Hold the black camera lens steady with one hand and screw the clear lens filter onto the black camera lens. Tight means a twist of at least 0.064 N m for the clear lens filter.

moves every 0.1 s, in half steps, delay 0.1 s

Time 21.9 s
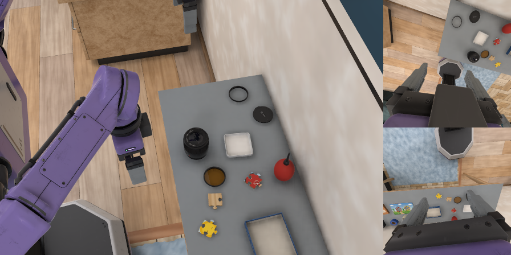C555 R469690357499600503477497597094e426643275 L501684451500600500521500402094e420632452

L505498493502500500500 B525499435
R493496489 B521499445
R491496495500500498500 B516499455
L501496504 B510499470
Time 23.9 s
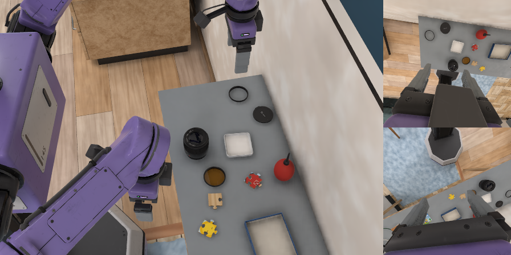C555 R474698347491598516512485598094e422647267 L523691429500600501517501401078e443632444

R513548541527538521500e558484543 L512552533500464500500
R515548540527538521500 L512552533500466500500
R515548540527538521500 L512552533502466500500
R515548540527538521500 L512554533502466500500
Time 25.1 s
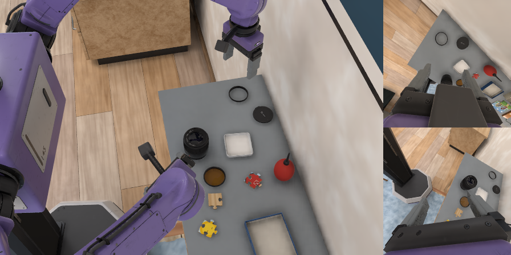C555 R481720369484575564573466559094e435659266 L527717446499600500568501426078e448636447

R521548538527538521500 L510556529502466500500
R521548538527538521500 L510556527502466500500
R521548538527536521500 L510556527500466498500
R521546538527536521500 L512556527500466498500
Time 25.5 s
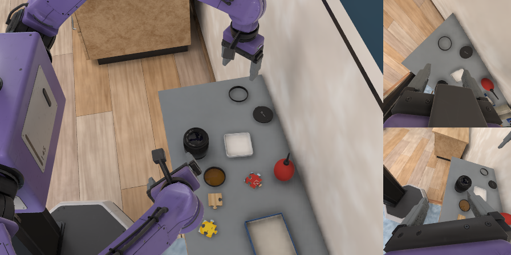C555 R483728376490563577587468537094e439666266 L528726451499600501580501441078e451639447

R521546538527538521500 L510558527500466498500
R521548536527538521500 L509558525500466500500
R521550536527538521500 L509560523500466500500
R522550533527538521500 L509560521500466500500
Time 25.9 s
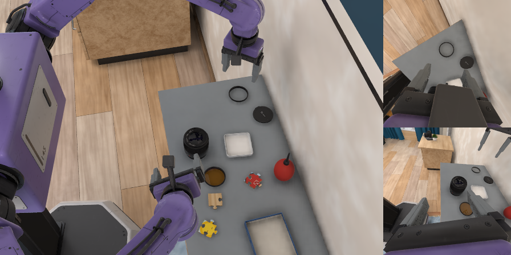C555 R486735383500551586596475514094e442675265 L530735455499600500590500457078e454643447

R522550533527538521500 L507560519500466500500
R522550531527538521500 L506560517500466500500
R520552532529538520500 L506560513500466498500
R520552528527536521500 L503560510500466500500
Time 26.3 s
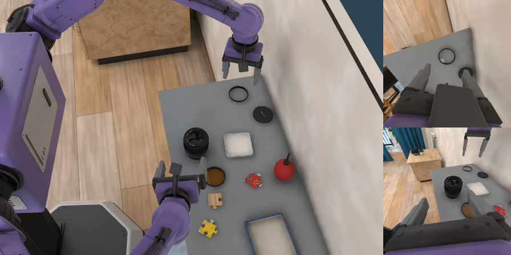C555 R490742389513538591599486491094e444689265 L530745459499600500597501475078e457648447

R517550522525534519500 L502558504500468500500
R514542516520528516500 L502548500502476500500
R509532509515520510500 L502536498502482500500
R506522503511512507500
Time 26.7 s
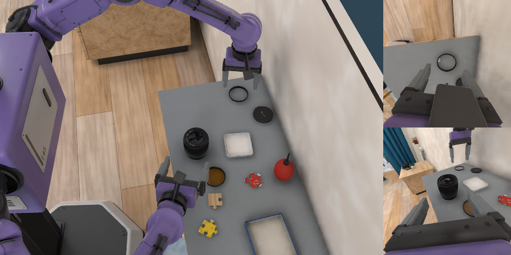C555 R492749392525530592597497475094e441705266 L531753460499600500599501490078e460653446

R504514499506508503500 L501510496500494498500
hold
R502504500
hold
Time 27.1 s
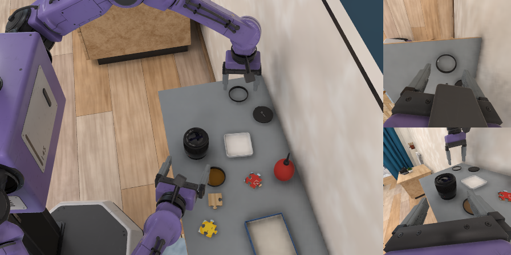C555 R492751392527528592596499472094e439708266 L531754460500600500600500492078e460653446

hold
hold
hold
R501504496 L501502496
R501506496 L501502494
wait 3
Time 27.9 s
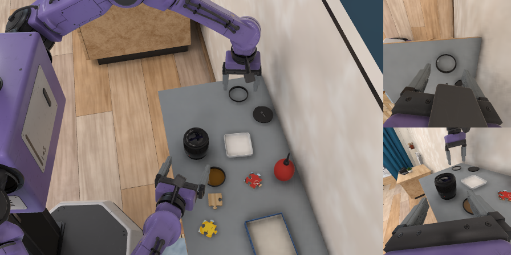C555 R492751392528528592596499471094e439708266 L531755459500600500600500492078e460653446

hold
R503506508 L500512498
R506508517 L498522498500500502500
R511512535 L498532500
R514516549 L498534500
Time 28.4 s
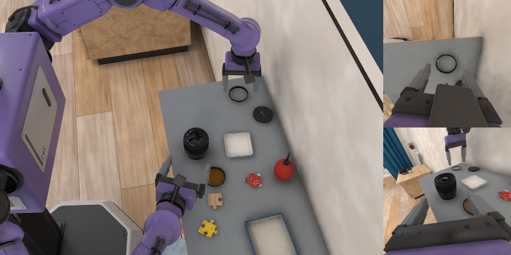C555 R493751394528528592596499471094e441710267 L531756459500600500600500492078e461654446

R518520562502500502500 L500534498
R519522568 L500528498
R519522568 L501522496
R518522564 L499516496
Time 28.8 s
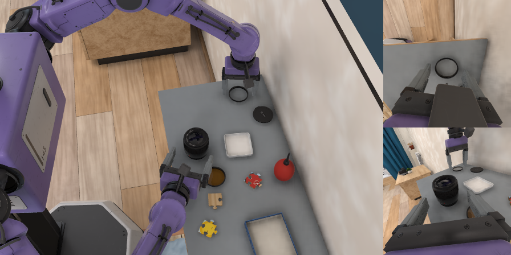C555 R495754404527528592596500472094e447714276 L530761460500600500600500493078e462657446

R517518552502500500500
R513514539
hold
R503506508 L501502496
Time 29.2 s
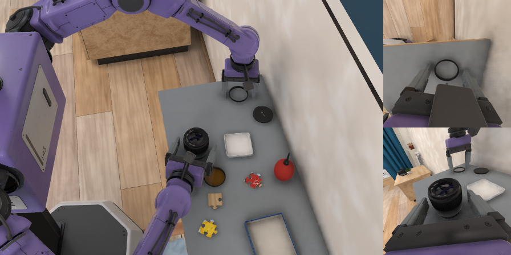C555 R498756413527527592596500472094e451717282 L530763460499600500600501492078e463658446

hold
R500504500500500502471 L501502496500500500479
hold
hold
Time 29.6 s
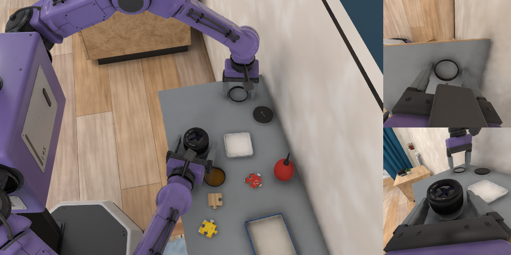C555 R498757413527527592596500472069e451717283 L530763460500600500600500492059e463658446

hold
L499498496
R500502498502500500495 L499484496
L499466496
L501436496500502500500
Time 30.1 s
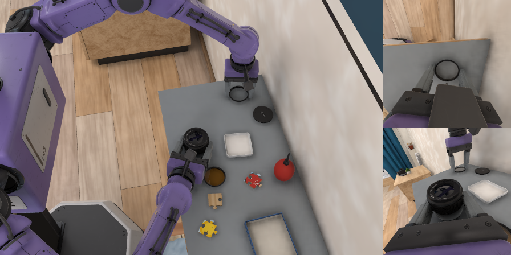C555 R498757413527527592596500472069e451718282 L530762460500600500600500493059e462656446

L499412494e478462545
L491396481500504500500
L477396463
L459418435500504502500
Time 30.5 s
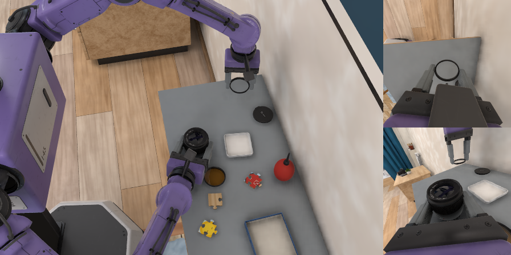C555 R498757413527527592596500472069e451718282 L530751459500600500600500492059e459650446

L444446410500504502500
L432474394500504502500
L427490386
L427498386500504500500
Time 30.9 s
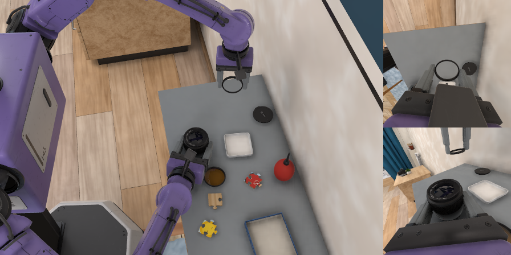C555 R498757413527527592596500472069e451718283 L521740445500600500599500489059e449638437

L427500386
L427500386500504500500
L427500386e463468491
L429502390500504502500e469472506
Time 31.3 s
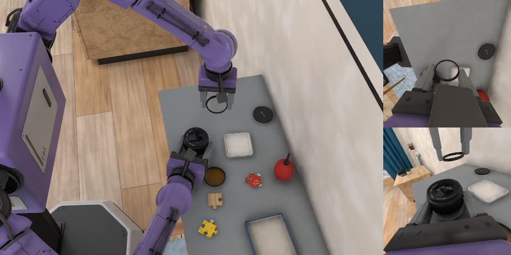C555 R498757413527527592596500472069e451718283 L509740428500600500599500487059e441633427

L435504400e476476517
L450510422e488482530
L467514444e501488542
L484514468498502500500e508490547
